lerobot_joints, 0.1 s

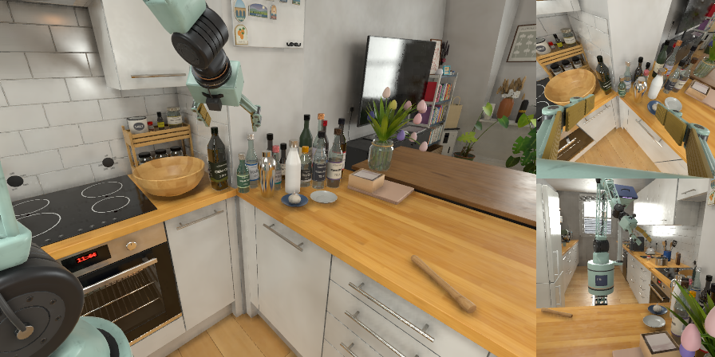R joints -18 1 137 -82 -22 -112, 589 311 1322, 51 56 -65, 68 -73 -9, 144. Torso joints 185. Camera 138 -418 1493, 58 71 -40, 77 -64 -1
{"j1.pos": -17.7, "j2.pos": 1.1, "j3.pos": 136.9, "j4.pos": -82.5, "j5.pos": -22.2, "j6.pos": -112.0, "grip.pos": 82, "t1.pos": 185.3}

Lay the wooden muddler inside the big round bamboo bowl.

{"j1.pos": -11.2, "j2.pos": 3.0, "j3.pos": 136.6, "j4.pos": -87.6, "j5.pos": -25.3, "j6.pos": -112.8, "grip.pos": 79, "t1.pos": 185.3}
